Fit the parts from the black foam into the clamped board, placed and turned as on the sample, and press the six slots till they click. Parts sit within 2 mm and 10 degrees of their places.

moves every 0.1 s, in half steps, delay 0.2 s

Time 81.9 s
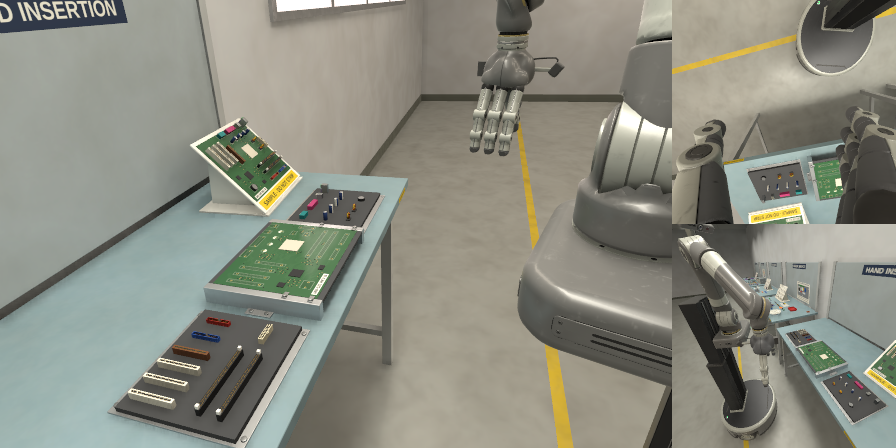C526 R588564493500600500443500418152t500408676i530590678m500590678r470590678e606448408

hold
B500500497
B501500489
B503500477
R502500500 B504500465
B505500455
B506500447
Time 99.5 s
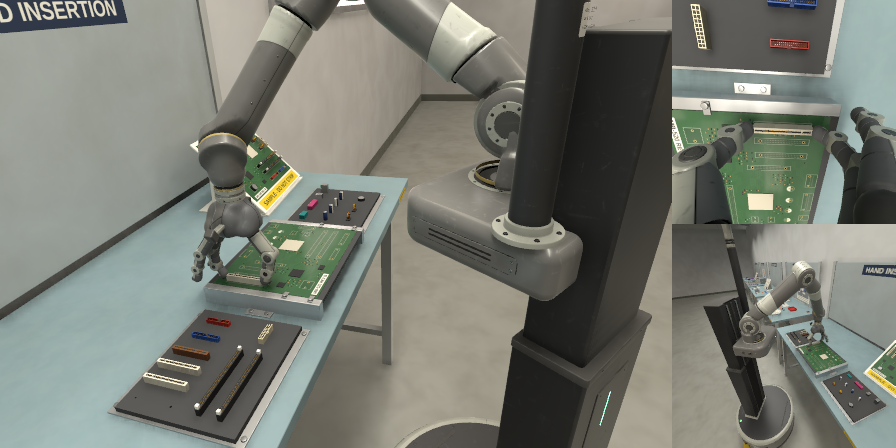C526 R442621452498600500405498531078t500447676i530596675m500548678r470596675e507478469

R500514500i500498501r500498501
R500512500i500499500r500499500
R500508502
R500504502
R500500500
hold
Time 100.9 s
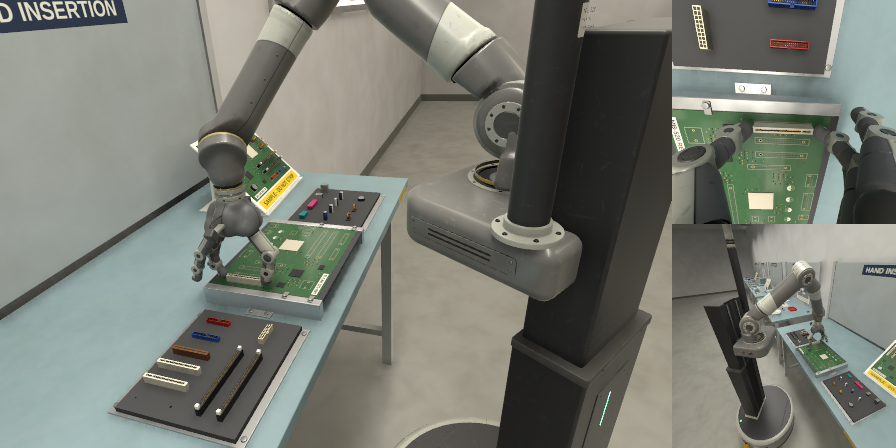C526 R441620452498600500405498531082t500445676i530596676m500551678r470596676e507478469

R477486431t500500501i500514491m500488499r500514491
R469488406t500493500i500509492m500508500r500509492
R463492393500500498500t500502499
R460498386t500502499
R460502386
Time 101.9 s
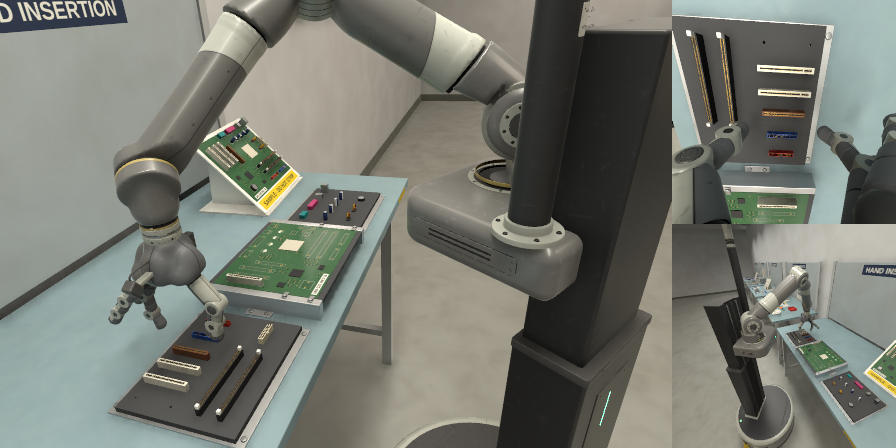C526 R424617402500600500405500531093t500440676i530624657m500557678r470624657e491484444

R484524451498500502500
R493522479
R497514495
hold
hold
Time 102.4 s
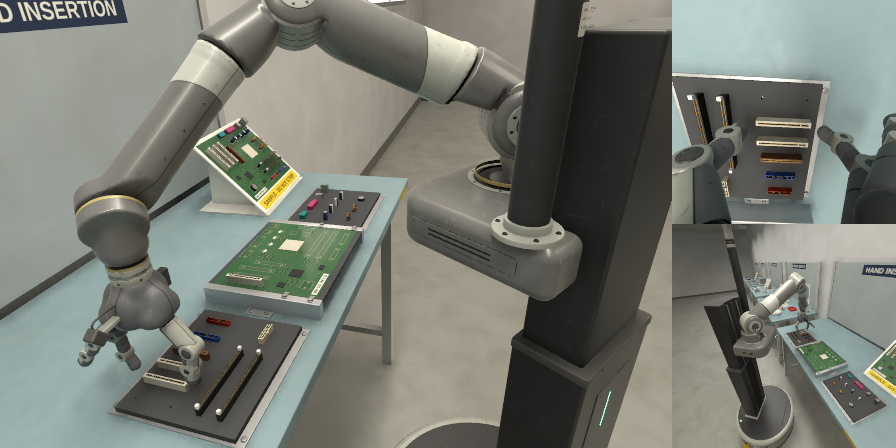C526 R419623387500600500405500531093t500440676i530624657m500557678r470624657e484494432

hold
hold
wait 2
R502506500
R502512500
R502514500
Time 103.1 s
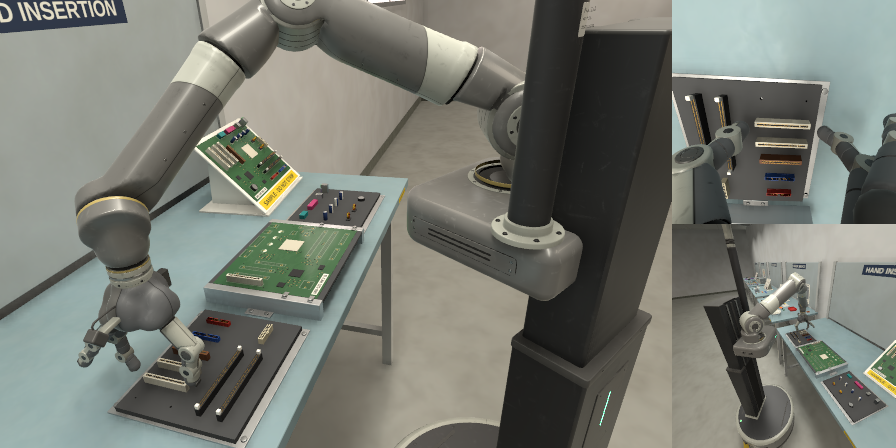C526 R419623387500600500405500531093t500440676i530624657m500557678r470624657e484494432

R500514500
R500510500
R500506502
hold
hold
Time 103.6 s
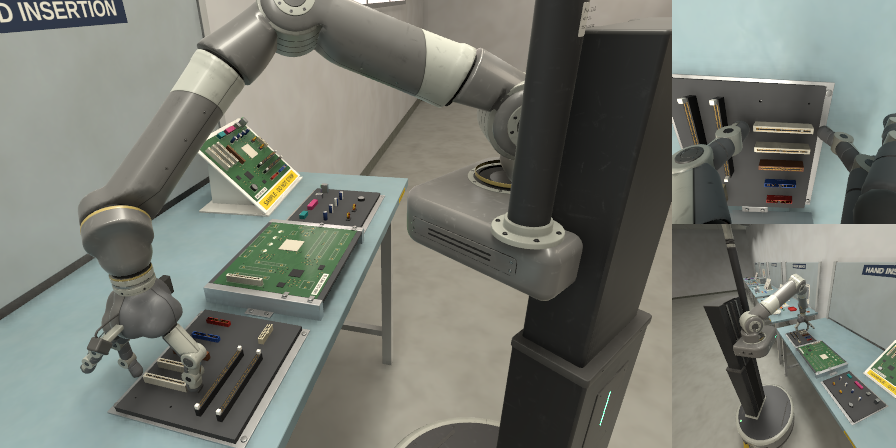C526 R419626387500600500405500531093t500440676i530624657m500557678r470624657e483496432

hold
Rt500506500m500495500
hold
Rt500505500m500495500
Rt500504500m500495500
Rt500499500m500495500
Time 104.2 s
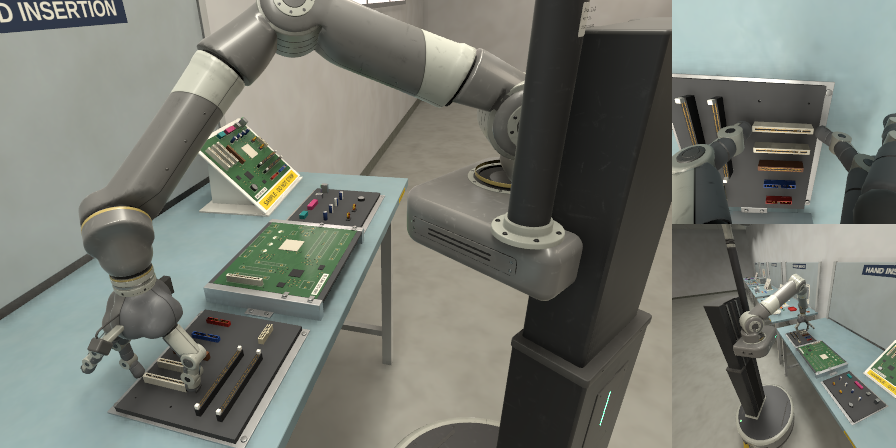C526 R419627387500600500405500531085t500445676i530624657m500553678r470624657e483496432

Rt500499500m500495500
Rt500504500i500499501m500494500r500499501
Rt500510499i500494505m500488499r500494505
Rt500515499i500493506m500483498r500493506
Ri500492506r500492506
R500496500t500514499i500492506m500481497r500492506
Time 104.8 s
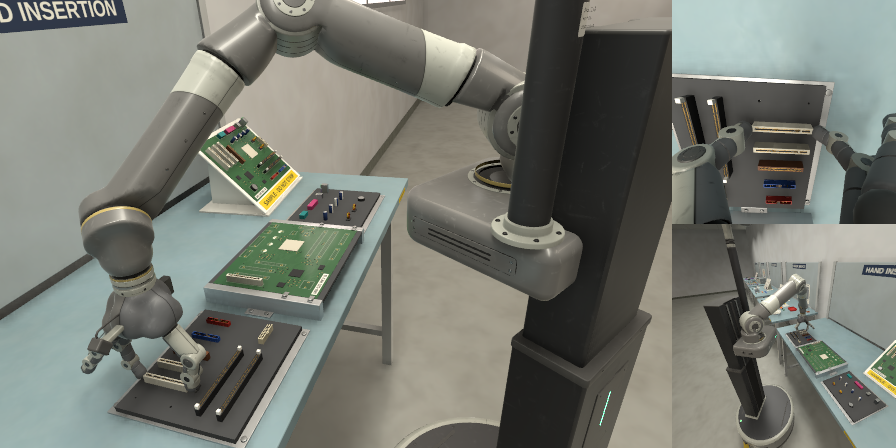C526 R419627387500600500405500531081t500445676i530623658m500549678r470623658e483496432

R500492500i500492506m500480497r500492506
R502484500i500492505r500492505
R502478500i500492505r500492505
R503472507i500492505r500492505
R507464519i500492505r500492505
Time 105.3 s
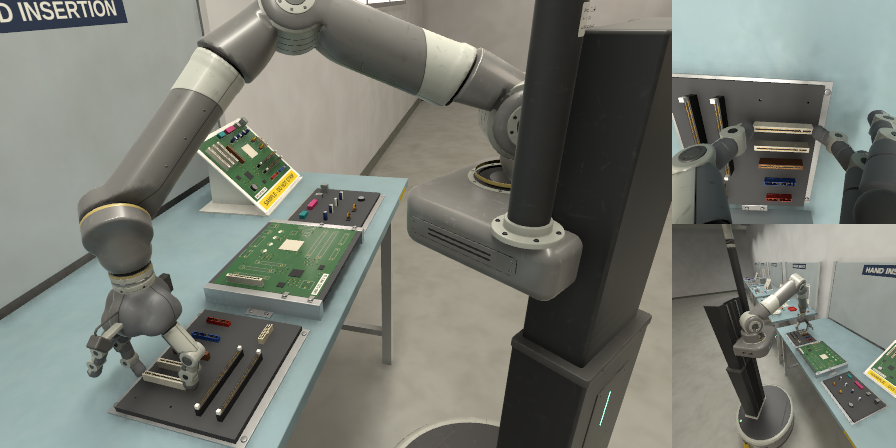C526 R419625387500600500405500531079t500447676i530611667m500549678r470611667e483495432

R515458543i500492505r500492505
R527460571i500492504r500492504e530460551
R532466592
R536474605
R537480607i500497501r500497501
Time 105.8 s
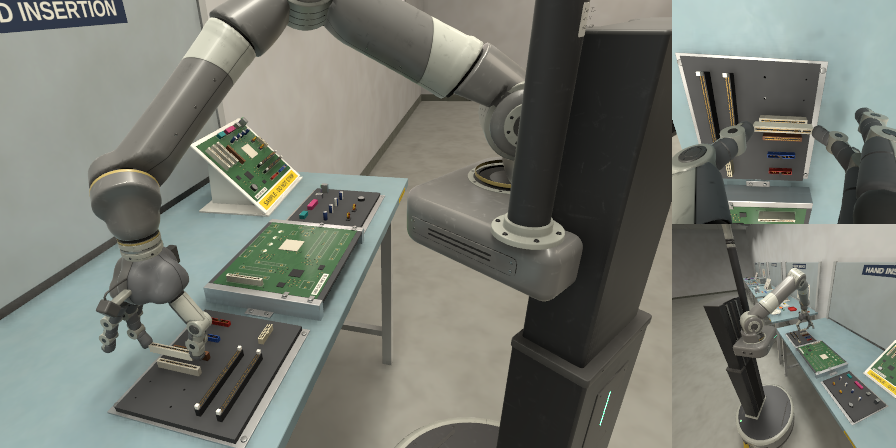C526 R423615396499600500405499531079t500447676i530599675m500549678r470599675e489486439

R539486610
R537492609
R537498609
R537502609e539488557
R537506609e537494557
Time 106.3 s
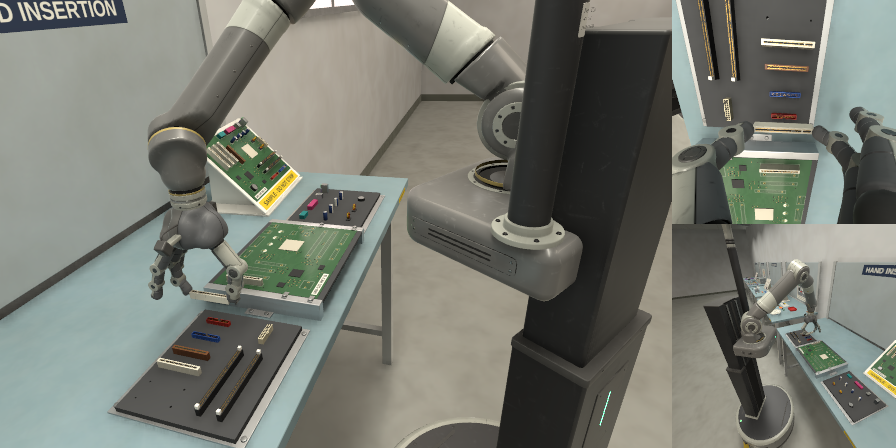C526 R432610423499600499405499531079t500447676i530594676m500549678r470594676e502475455

R534514601e530500549
R531522584
R521526558
R511526530
R504518511
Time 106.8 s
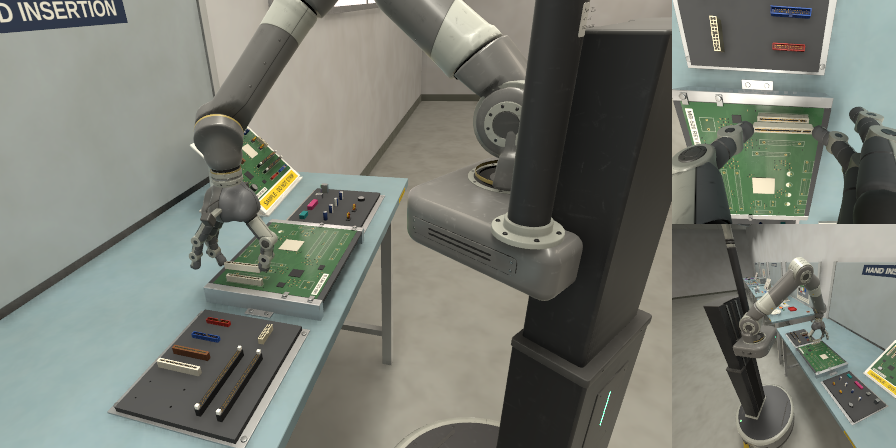C526 R442613454499600499405500531079t500447676i530594676m500549678r470594676e511474470

hold
R500500500
hold
hold
hold
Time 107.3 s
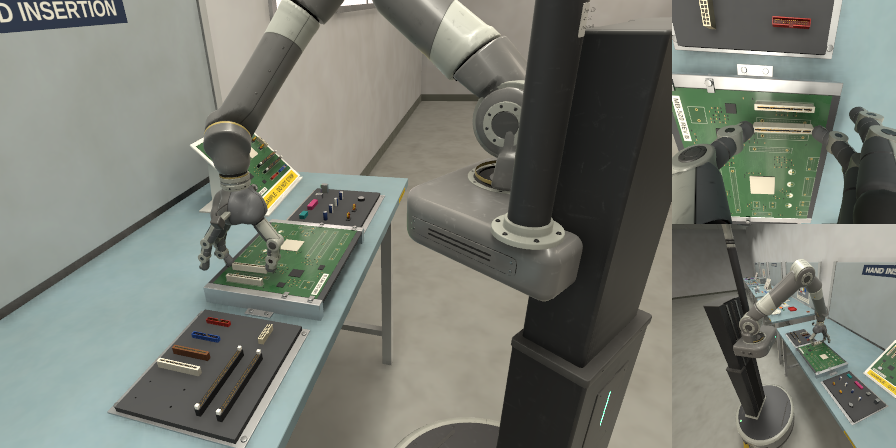C526 R444617459500600500405500531079t500447676i530594676m500549678r470594676e511476472

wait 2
R500504500500500502500
R502508500501500504500
R502508500
R500506500
R498506500
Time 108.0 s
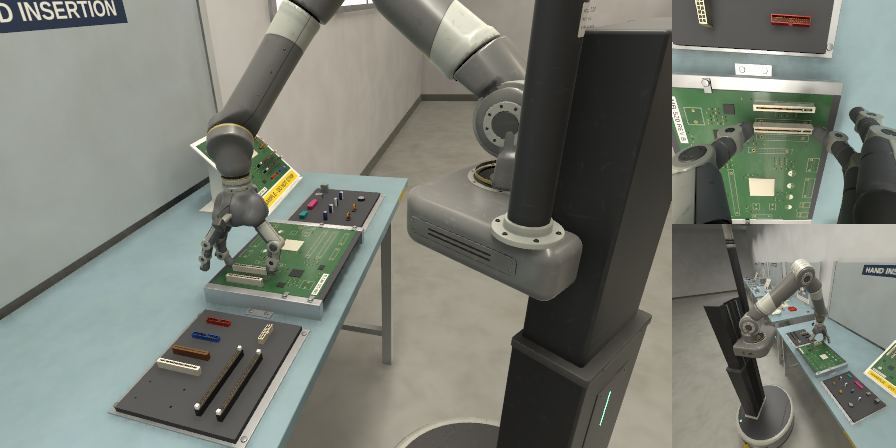C526 R444618459498600500405498531079t500447676i530594676m500549678r470594676e511476472

R500506500
R500506500
R500504500
hold
hold
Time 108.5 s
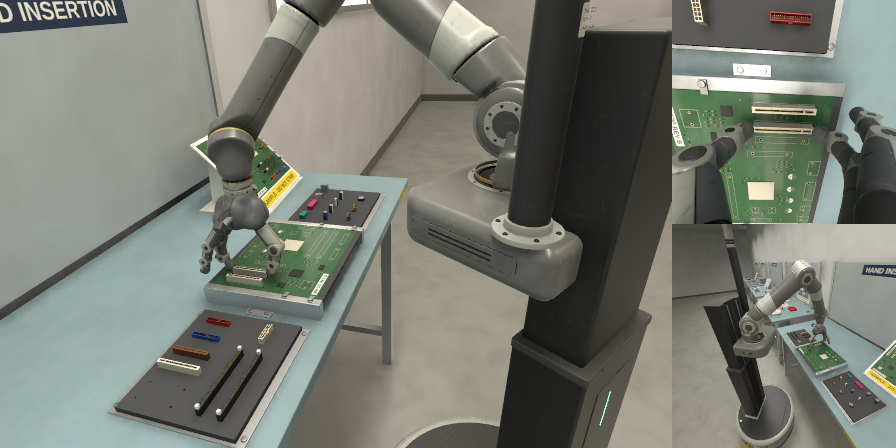C526 R444620459498600500405498531079t500447676i530594676m500549678r470594676e510477472

R502504500t500517498i500502499m500476496r500502499
R500508500t500525496i500503499m500464492r500503499
R500512500t500528495i500502499m500460490r500502499
R500516500i500500501m500460490r500500501
R500516500
Ri500498501m500459490r500498501
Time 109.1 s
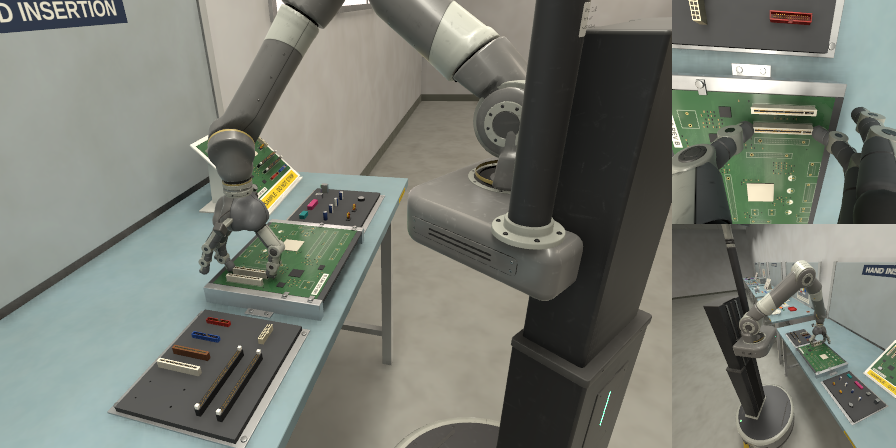C526 R444621459498600500405498531078t500447676i530596675m500549678r470596675e509477472

R500512500
R500508500i500500499r500500499
R500504500i500500499r500500499
R500500500
R500500500
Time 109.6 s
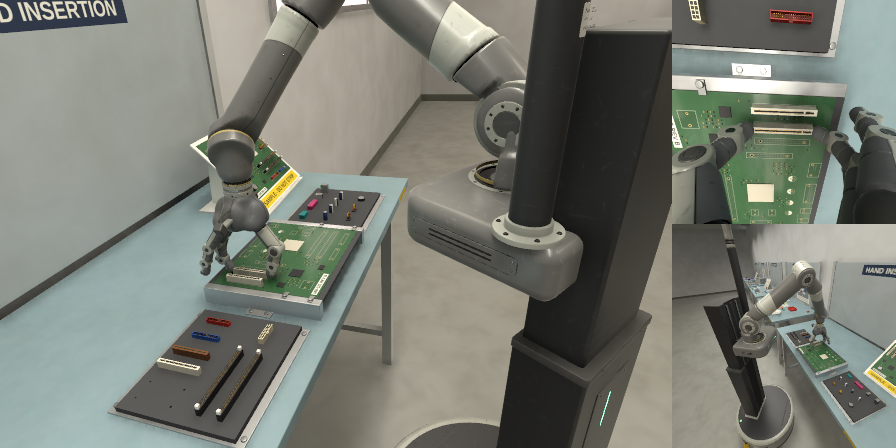C526 R444621459498600500405498531078t500447676i530595676m500549677r470595676e509478472

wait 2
Rt500514499m500479497
Rt500499500m500499500
R500496500m500501500
R500490500m500499500
R498482489t500487500i500529482r500529482
R492480472t500492501i500528483m500492500r500528483
R480482446t500498501i500517490m500492500r500517490
